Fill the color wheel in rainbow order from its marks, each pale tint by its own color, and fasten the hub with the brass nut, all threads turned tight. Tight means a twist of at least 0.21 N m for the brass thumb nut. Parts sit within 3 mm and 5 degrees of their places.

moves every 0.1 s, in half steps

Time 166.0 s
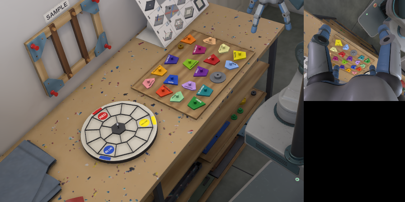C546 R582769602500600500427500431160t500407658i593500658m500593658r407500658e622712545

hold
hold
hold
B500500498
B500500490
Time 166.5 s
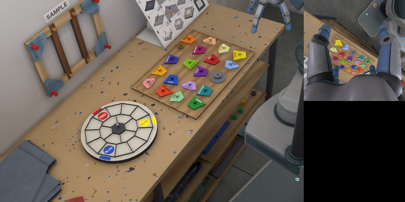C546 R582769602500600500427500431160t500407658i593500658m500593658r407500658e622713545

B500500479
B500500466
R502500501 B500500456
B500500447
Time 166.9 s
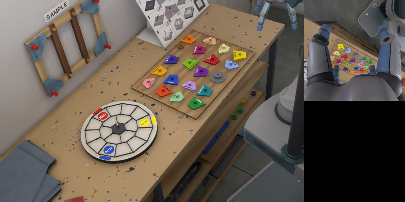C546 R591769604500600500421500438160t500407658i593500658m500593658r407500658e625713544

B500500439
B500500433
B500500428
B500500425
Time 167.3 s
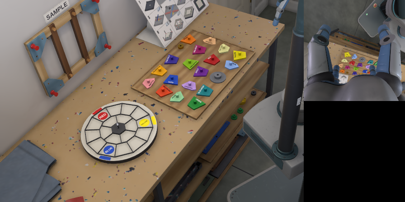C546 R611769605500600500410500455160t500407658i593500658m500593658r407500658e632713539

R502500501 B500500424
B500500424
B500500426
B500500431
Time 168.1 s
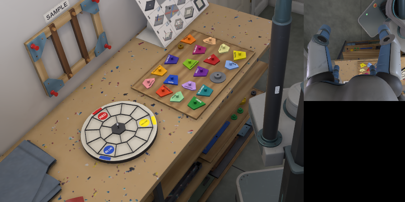C546 R648769595500600500400500493160t500407658i593500658m500593658r407500658e642713526

B500500474
B500500485
R497498501 B498500496
B490500501
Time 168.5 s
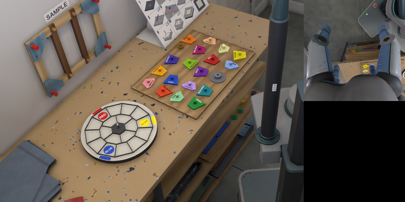C546 R654769592500600500400500500160t500407658i593500658m500593658r407500658e643713524

B479500502
B466500501
B455500500
B447500500
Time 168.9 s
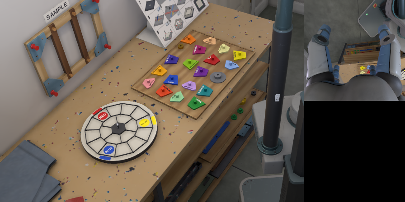C546 R653769579500600500400500500160t500407658i593500658m500593658r407500658e643713510

B442500500
B439500501
B438500501
B440500500
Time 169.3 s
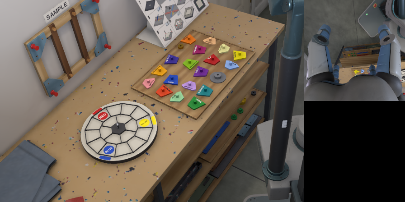C546 R653769552500600500400500500160t500407658i593500658m500593658r407500658e642713483

B446500500
B454500500
B463500500
B474500500
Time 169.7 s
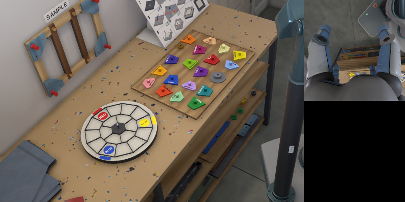C546 R653769532500600500400500500160t500407658i593500658m500593658r407500658e642713462

B487500500
B499500503
B506500510
B512500521
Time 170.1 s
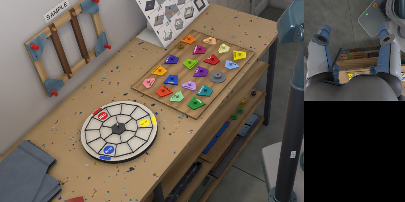C546 R652769529500600500400500499160t500407658i593500658m500593658r407500658e642713460

B517500531
B521501540
B526501549
R497500501 B530502556
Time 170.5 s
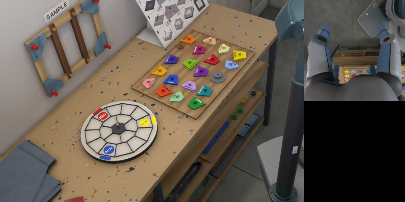C546 R641769543500600500401500487160t500407658i593500658m500593658r407500658e639713474

B534502562
B537502567
B540503571
B541503576
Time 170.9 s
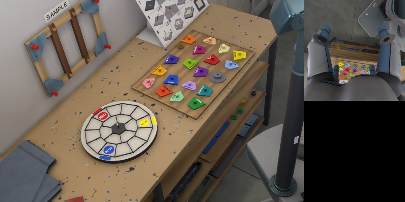C546 R618769564500600500406500467160t500407658i593500658m500593658r407500658e631713496

B542503576
B543503576
B543503577
B542503576
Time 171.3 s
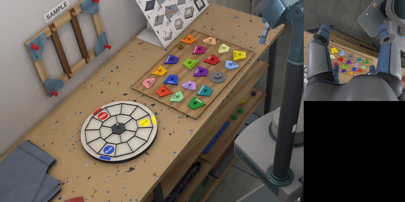C546 R586769583500600500416500445160t500407658i593500658m500593658r407500658e615713520

B540503573
B537503568
B534502562
B531502555
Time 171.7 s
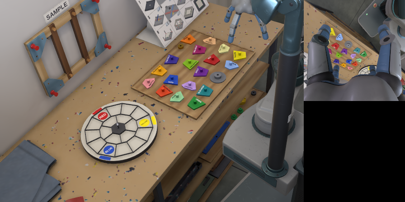C546 R555769592500600500430500428160t500407658i593500658m500593658r407500658e596713537

B528502548
B523501540
B517501530
B512501522
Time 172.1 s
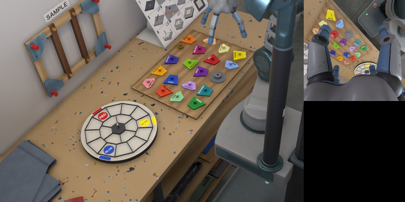C546 R536769595500600500439500421160t500407658i593500658m500593658r407500658e584713545

B507501514
R502500501
hold
hold
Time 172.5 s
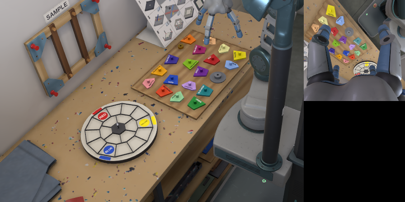C546 R532769595500600500442500419160t500407658i593500658m500593658r407500658e581713546

hold
R499504504t500503500i497500500m500497500r503500500e490504491 B500500500
R500508506500502500500t500512500i488500500m500488500r512500500e478508478
R496514511500504500500t500512500e456514461
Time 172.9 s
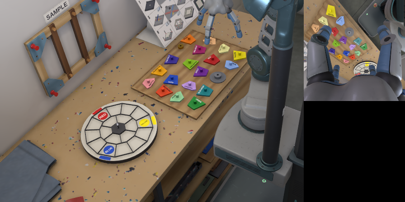C546 R532770596500600500441500419158t500412658i589500658m500589658r411500658e579713544

R498518514500506500500t500511499i489500499m500489499r511500499e431518448
R497526516500508500500t500511499i490500499m500490499r510500499e416518448
R496530520501512498500t500512500i489500500m500489500r511500500e432510470
R499534523501516498500t500513500i488500500m500488500r512500500e459500495
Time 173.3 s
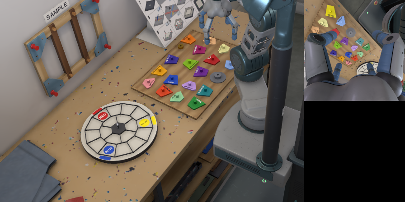C546 R531776600500600499437499423128t500428657i575500657m500575657r425500657e565716537

R500538527503516499500t500513500i488500500m500488500r512500500
R498544531503516499500t500512500i488500500m500488500r512500500
R495544530502516501500t500512500i488500500m500488500r512500500
R495544530500516500500t500512500i488500500m500488500r512500500
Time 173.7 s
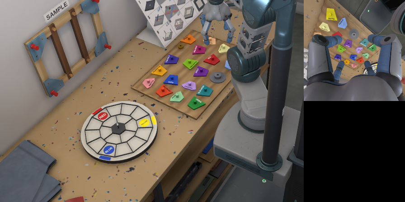C546 R531785606500600500428500431098t500444657i560500658m500560658r440500658e561714541

R497544528500516500500t500512500i488500500m500488500r512500500
R497544530502516501500t500512500i488500500m500488500r512500500
R497542530502516501500t500512500i488500500m500488500r512500500
R497542528502516501500t500512500i488500500m500488500r512500500
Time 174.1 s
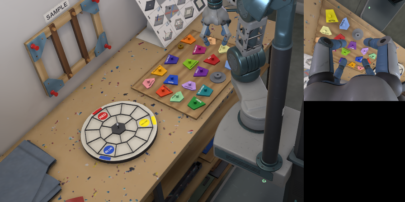C546 R530793611500600500421500439072t500457657i548500658m500548658r452500658e557713548

R497544528500516500500t500510500i488500500m500488500r512500500
R497544528500516500500t500505500i488500500m500488500r512500500
R497542530503516499500t500502499i496500499m500496499r504500499
R497542530503514499500t500512496i484500494m500484494r516500494
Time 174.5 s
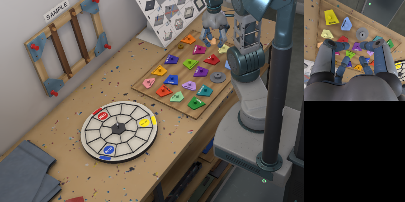C546 R530803618500600499414499448047t500468657i534500658m500534658r466500658e553712556

R497544528502516501500t500503499i495500498m500495498r505500498
R497544530502516501500t500510496i482500493m500482493r518500493
R497542530500516500500t500498502i502500502m500502502r498500502
R497542528500516500500t500495503i506500504m500506504r494500504
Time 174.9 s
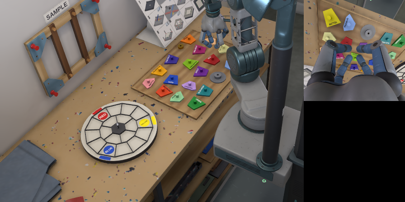C546 R529813625500600500408500460025t500477654i521500653m500521653r479500653e549713566

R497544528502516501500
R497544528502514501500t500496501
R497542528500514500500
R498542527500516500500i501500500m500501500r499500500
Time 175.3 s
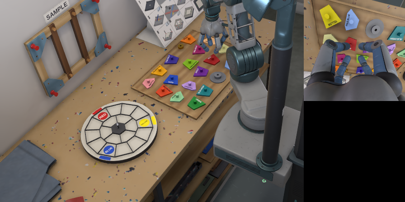C546 R528822631500600499404500470041t500470658i530500658m500530658r470500658e546715576

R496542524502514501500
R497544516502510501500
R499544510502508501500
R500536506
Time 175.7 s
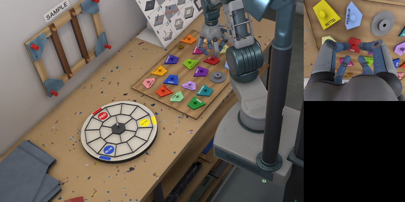C546 R528832635500600500402500479041t500470657i530500658m500530658r470500658e544718584

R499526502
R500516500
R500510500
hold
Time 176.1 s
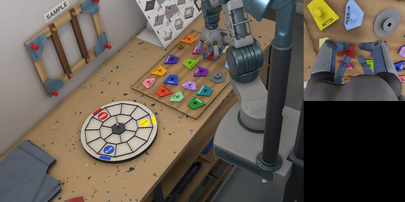C546 R528836635500600500402500479042t500470657i530500658m500530658r470500658e543720587

hold
hold
R503500511
R503500522
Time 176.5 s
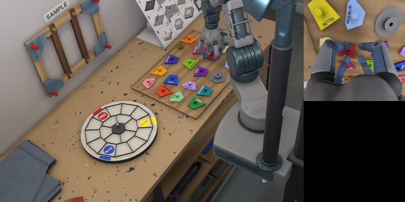C546 R528836637500600500402500479042t500470657i530500658m500530658r470500658e543720587

R504498533
R503498537
R503500524
R501500511
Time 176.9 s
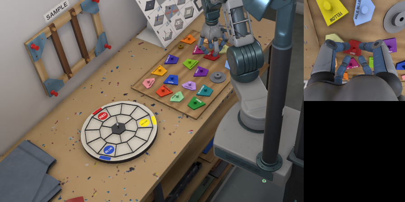C546 R529836642500600500402500479042t500470657i530500658m500530658r470500658e543722591

hold
hold
hold
R497516501t500512500i488500500m500488500r512500500
R497530503
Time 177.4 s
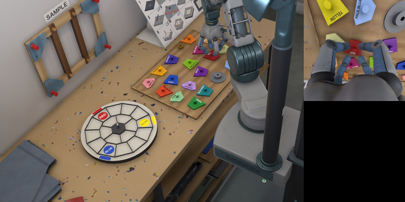C546 R528837643500600500402500479037t500472658i528500658m500528658r472500658e543723592

R499528504t500513500i487500500m500487500r513500500
R499516502t500502499i496500498m500496498r504500498
Rt500505497i492500496m500492496r508500496
R500502500t500502499i498500499m500498499r502500499
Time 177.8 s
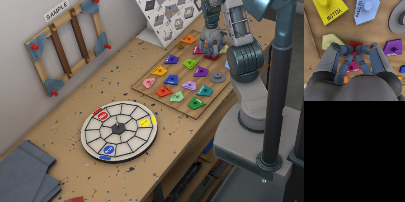C546 R528841643500600500402500479014t500483656i516500656m500516656r484500656e542725594

Rt500505499i494500498m500494498r506500498
Rt500506498i491500496m500491496r509500496
Rt500507497i489500495m500489495r511500495
hold
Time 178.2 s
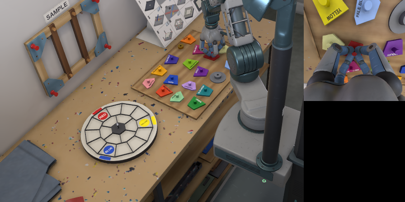C546 R528841643500600500402500479010t500485656i515500656m500514656r485500656e542725595

R500492500
R500484500
R498468499
R497456497
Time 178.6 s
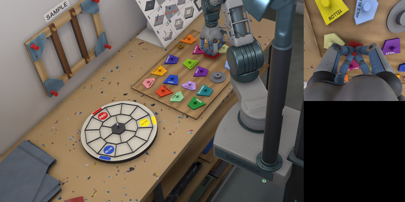C546 R528838643500600500402500479010t500486656i514500656m500514656r486500656e543723593

R485448489
R469450479
R446462466
R427476453
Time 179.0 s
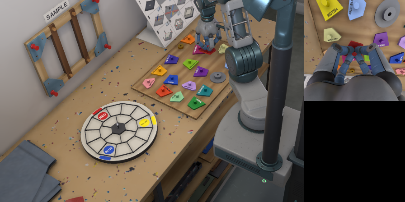C546 R522828639499600501402500479010t500486656i514500656m500514656r486500656e541719585

R408490439
R393498428
R388500424498500499500
R386500423
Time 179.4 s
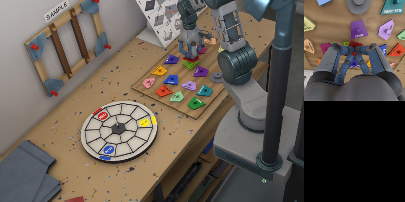C546 R503827627500600500402500479010t500486656i514500656m500514656r486500656e530717576

R385500425
R385500425
R386500423
R386500423500498500500
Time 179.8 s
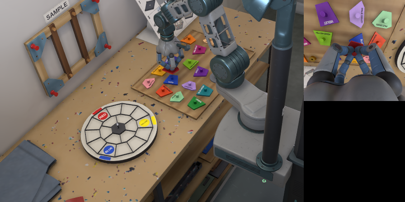C546 R476827609500600500402500479010t500486656i514500656m500514656r486500656e517718569

R385500425
R385500425
R388500424
R388500424
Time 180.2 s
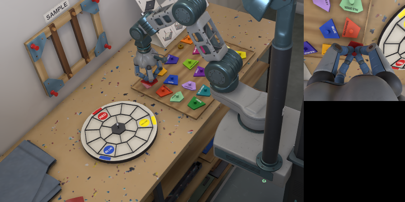C546 R452827593501600500402501478010t500486656i514500656m500514656r486500656e502721562

R386500423
R385500425
R385500425
R387500426
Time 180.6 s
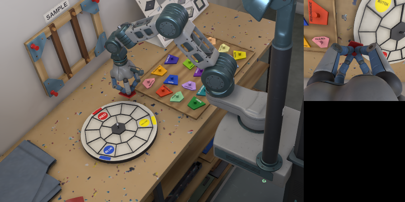C546 R428827576501600500402501478010t500486656i514500656m500514656r486500656e486727554

R391502429
R399504434
R417512446
R438520459
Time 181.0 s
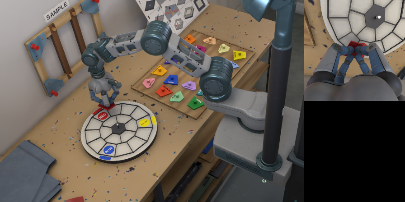C546 R406828562501600500402501478010t500486656i514500656m500514656r486500656e472738546

R462528475
R479530487499498502500
R492526498
R498520499
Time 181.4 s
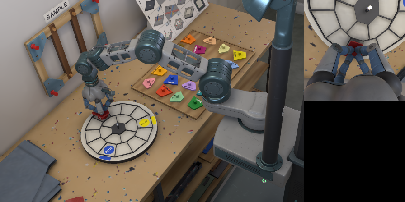C546 R401834559501600500403500478010t500486656i514500656m500514656r486500656e467744545

R500512500
R500506500
hold
hold
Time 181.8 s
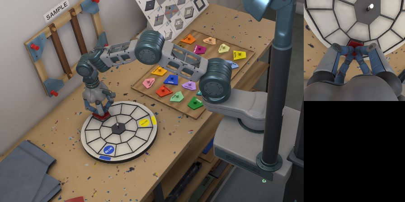C546 R401836559500600500403500478010t500486656i514500656m500514656r486500656e467745545

hold
R498504499
R497510497502498501500
R499512497
R501512498500498500500
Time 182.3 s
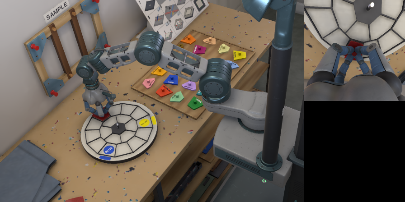C546 R400837558500600500403500477010t500486656i514500656m500514656r486500656e466746544

R501510503
R499510502
hold
hold
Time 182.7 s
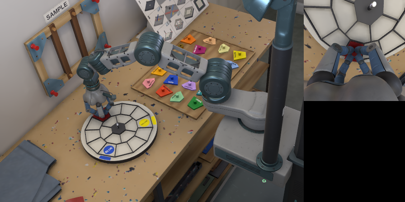C546 R401839559500600500403500476009t500486656i514500656m500514656r486500656e466746545

R500502500t500505498i493501497m500493497r507501497
R500498500t500502499i498500499m500498499r502500499
R500490500t500499500i501500500m500501500r499500500
R500480500t500497500i503500500m500503500r497500500
R500466500t500495500i505500500m500505500r495500500
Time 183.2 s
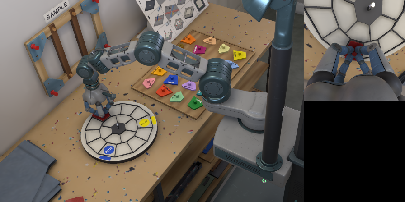C546 R400837559500600500403500476012t500485656i516500656m500516656r484500656e466745545

R504456501t500485500i514500500m500514500r486500500
R517460507t500487501i513500501m500513501r487500501
R535474515
R558486529
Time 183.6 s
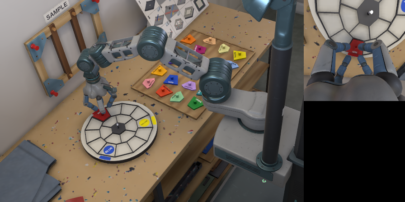C546 R403830559500600500403500476038t500471657i528500657m500528657r472500657e470739545

R579494540500502500500
R604498548
R619500555
R626500559499502497500
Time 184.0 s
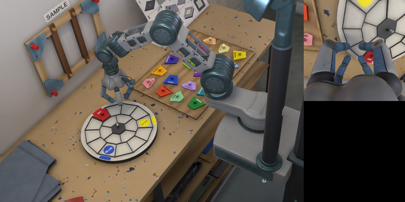C546 R424829570499600500403499477041t500470657i530500657m500530657r470500657e485727551

R628500560
R628500558
R625500557501502498500
R612504551
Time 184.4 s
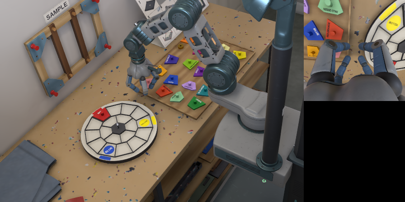C546 R451829582499600500402499478041t500470657i530500657m500530657r470500657e502719557

R593512543
R568522530499502497500
R546528521
R524526512
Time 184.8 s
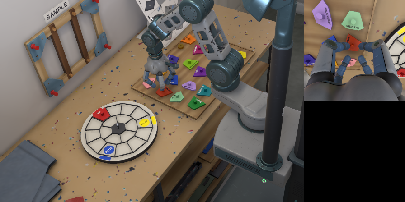C546 R467833590500600500402500479041t500470657i530500657m500530657r470500657e510717561

R509522505
R500514500
R498508499
hold
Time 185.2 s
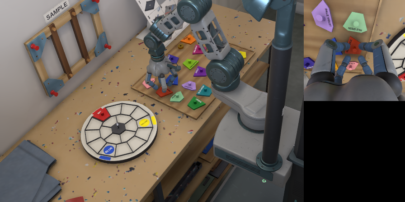C546 R468836590500600500402500479041t500470657i530500657m500530657r470500657e509718563

R500500500
hold
hold
R498516499t500511500i489500500m500489500r511500500
R498530499
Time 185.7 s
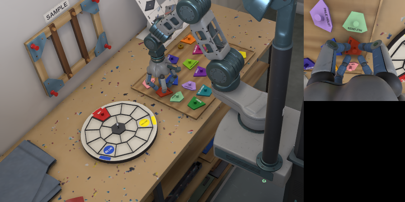C546 R467838590500600500402500479031t500475658i525500658m500525658r475500658e508719563

R499528497t500512500i488500500m500488500r512500500
R500516500t500502499i497500499m500498499r502500499
R500506500t500505498i493500497m500493497r507500497
Rt500501500i499500500m500499500r501500500
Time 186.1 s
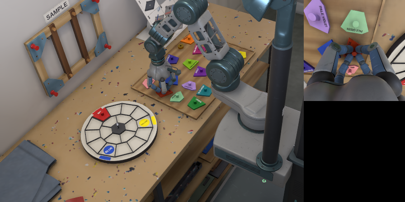C546 R467841590500600500402500479015t500483656i517500656m500517656r483500656e505721565

Rt500504499i495500498m500495498r505500498
Rt500505498i492500497m500492497r508500497
Rt500506497i490500495m500490495r510500495
hold
